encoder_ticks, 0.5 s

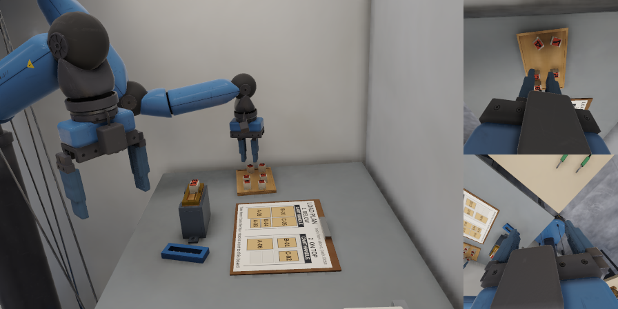R joints -21 50 62 0 -111 21, 650 1 293, 0 0 -100, 0 -100 0, 94. L joints 52 19 77 -2 -95 67, 367 598 85, -2 4 -100, 88 48 0, 26. Torso joints 817. Base. Camera 1179 -246 557, -68 64 -36, 71 70 -9
1811,2615,2749,2048,780,2285,94,2639,2266,2926,2020,965,2807,26,817,0,0,2048

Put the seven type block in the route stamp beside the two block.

1811,2615,2750,2048,779,2285,94,2700,2371,2704,2009,1092,2709,26,817,0,0,2048
